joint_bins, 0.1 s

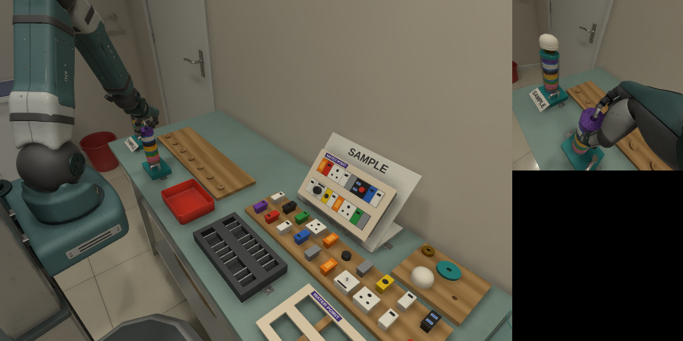R joints -41 24 129 -16 35, 426 357 184, -9 38 -92, 97 23 0, 36, tips 15 12 124, 15 81 125, 6 44 74. Torso joints 691. Base. Camera -14 -659 718, 58 58 -58, 70 -71 -1

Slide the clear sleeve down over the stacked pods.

130 125 130 129 128 122 128 128 128 128 128 128 128 128 128 128 128 128 128
